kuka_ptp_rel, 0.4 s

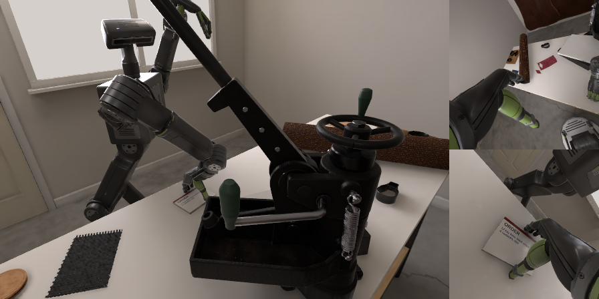R joints -49 127 13 107 -31 64 40, 306 -308 11, 4 10 -99, -80 60 3, 96, tips 15 -13 123, 21 103 125, 4 106 125, -12 103 122, -28 100 105. L joints 155 4 -81 72 114 -108 74, 289 -56 523, 0 0 -100, -100 0 0, 96, tips 15 12 123, 21 -106 124, 4 -106 125, -13 -107 122, -28 -104 102. Torso joints 436. Camera 473 -1025 555, -8 89 -45, 100 7 -4

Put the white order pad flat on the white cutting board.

R: PTP_REL {A1 -0.04, A2 -0.03, A3 -0.01, A4 -0.08, A5 0.01, A6 0.05, A7 -0.07}
R: GRIP(76.0)
R: SET_thumb({thumb_x -0.5, thumb_y 2.4, thumb_z 0.0})
R: SET_index({index_x -0.2, index_y -4.9, index_z 0.1})
R: SET_middle({middle_x 0.0, middle_y -3.0, middle_z -0.5})
R: SET_ring({ring_x 0.1, ring_y -5.8, ring_z 0.1})
R: SET_little({little_x 0.0, little_y -2.5, little_z 1.0})
L: PTP_REL {A1 -0.01, A2 -0.12, A3 -0.02, A4 -0.13, A5 -0.02, A6 0.00, A7 -0.04}
